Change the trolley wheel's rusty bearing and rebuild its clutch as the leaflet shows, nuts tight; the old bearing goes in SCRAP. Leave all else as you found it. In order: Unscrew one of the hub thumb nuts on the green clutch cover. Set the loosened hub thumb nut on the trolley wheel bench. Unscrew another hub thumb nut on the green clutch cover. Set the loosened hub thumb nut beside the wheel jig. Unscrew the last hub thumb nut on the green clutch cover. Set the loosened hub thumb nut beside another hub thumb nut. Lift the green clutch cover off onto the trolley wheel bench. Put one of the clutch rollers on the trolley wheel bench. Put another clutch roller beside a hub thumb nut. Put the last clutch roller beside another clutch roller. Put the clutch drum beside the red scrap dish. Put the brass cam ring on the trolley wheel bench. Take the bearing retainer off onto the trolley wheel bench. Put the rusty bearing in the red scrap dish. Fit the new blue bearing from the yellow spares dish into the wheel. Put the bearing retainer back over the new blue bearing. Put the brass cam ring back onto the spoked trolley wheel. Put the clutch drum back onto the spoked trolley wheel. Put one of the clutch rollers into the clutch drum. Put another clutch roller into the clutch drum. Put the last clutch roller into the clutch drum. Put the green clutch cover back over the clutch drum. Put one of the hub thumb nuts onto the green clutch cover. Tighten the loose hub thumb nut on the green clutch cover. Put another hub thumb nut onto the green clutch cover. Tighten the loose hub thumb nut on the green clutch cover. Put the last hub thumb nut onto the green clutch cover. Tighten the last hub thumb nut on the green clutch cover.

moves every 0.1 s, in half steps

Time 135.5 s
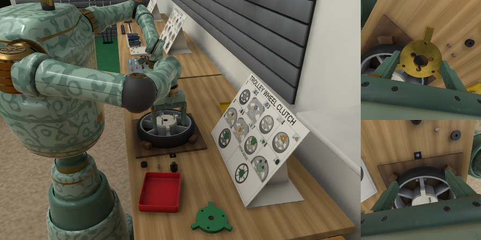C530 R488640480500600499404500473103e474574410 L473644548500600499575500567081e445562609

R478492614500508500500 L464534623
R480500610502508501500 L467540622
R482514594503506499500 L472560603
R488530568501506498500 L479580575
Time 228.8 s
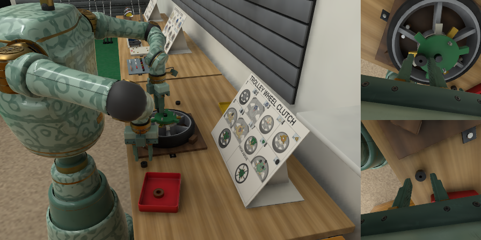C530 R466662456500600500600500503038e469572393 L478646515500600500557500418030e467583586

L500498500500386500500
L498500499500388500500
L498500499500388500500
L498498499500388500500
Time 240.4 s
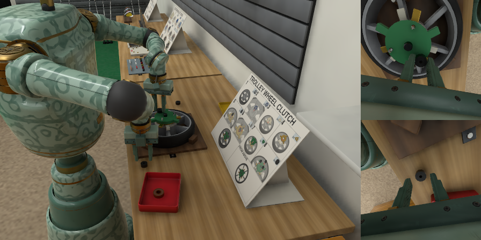C530 R466662456500600500600500503038e469572393 L478646515500600500403500524024e465590585

hold
hold
hold
L500500500
L500500500500494500500
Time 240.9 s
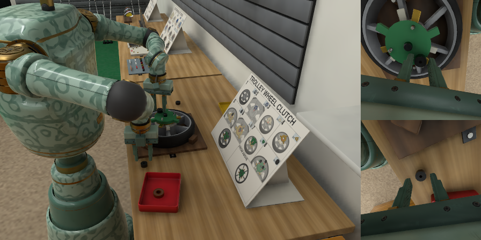C530 R466662456500600500600500503038e469572393 L478646515500600500403500523030e465590585

L500500500500458500500e497502501
L500500500500418500500
L497500501500398500500
L497498501500394500500
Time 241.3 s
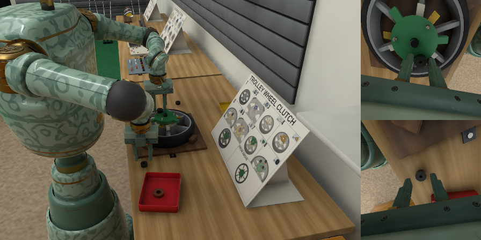C530 R466662456500600500600500503038e469572393 L478646515500600500404500473030e465589585

L500498500500394500500
L500498500500394500500
L498500499500394500500
L498500499498396499500
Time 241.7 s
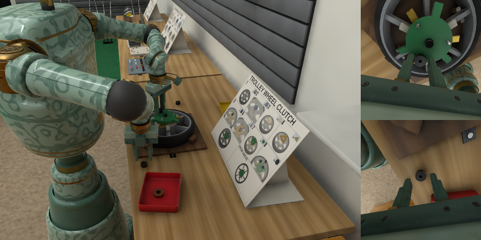C530 R466662456500600500600500503038e469572393 L478646515500600500451500413030e466586585

L500500500498396499500
L499498502500396500500
L499498502500394500500
L498500499500394500500
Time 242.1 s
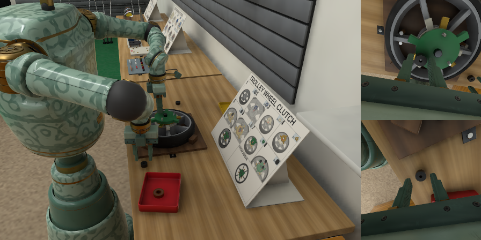C530 R466662456500600500600500503038e469572393 L478646515500600500527500404030e467583586

L500500500499394502500
L500498500499394502500e503494499
L500498500500394500500
L498500499500396500500
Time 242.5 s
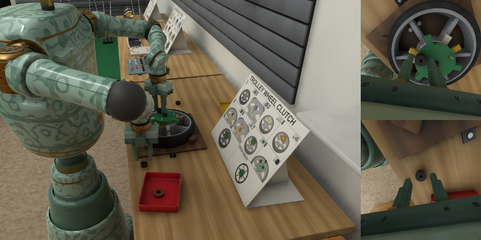C530 R466662456500600500600500503038e469572393 L478646515500600500588500452030e468581585

L498500499500396500500
L498498499500396500500
L498498499500396500500
L498500499500394500500
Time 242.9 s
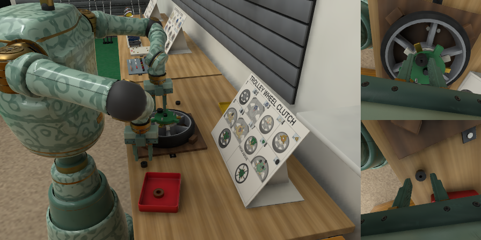C530 R466662456500600500600500503038e469572393 L478646515500600500596500527030e469578585

L500500500498394499500
L500498500497402501500
L499498502499440502500
L497500501500478500500
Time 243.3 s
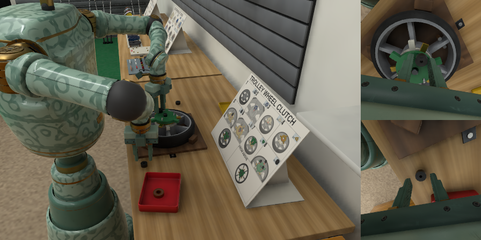C530 R466662456500600500600500503038e469572393 L478646515500600500560500580030e469576585

hold
L500498500500500500470
L500498500
hold
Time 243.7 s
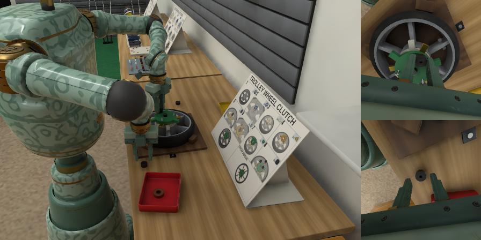C530 R466662456500600500600500503038e469572393 L478646515500600500559500581022e469576585

hold
L499500497500508500500
L499500497500546500500
L499500497500586500500
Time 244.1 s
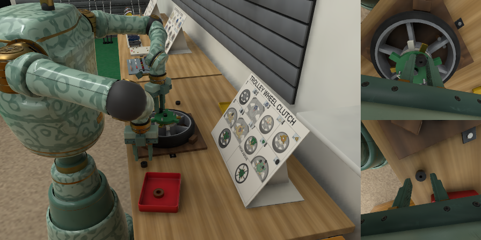C530 R466662456500600500600500503038e469572393 L478646515500600500569500572022e469576585

L499498497500606500500
L499498497500610500500
L499498497500610500500
L499498497500612500500e496520500
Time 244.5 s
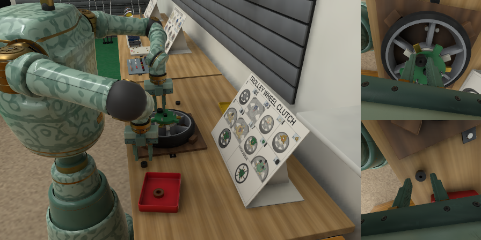C530 R466662456500600500600500503038e469572393 L478646515500600500600500502022e468578585

L499498497501612498500
L499498497501612498500
L497498497500610500500
L497498497500610500500
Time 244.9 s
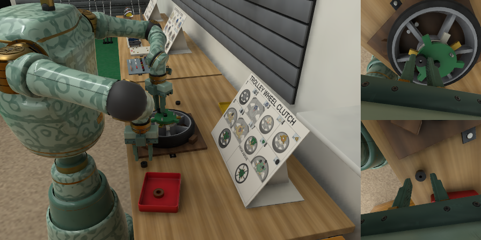C530 R466662456500600500600500503038e469572393 L478646515500600500569500428022e467582585

L497498497500610500500
L497498497500610500500
L496498499500612500500
L496498499500612500500
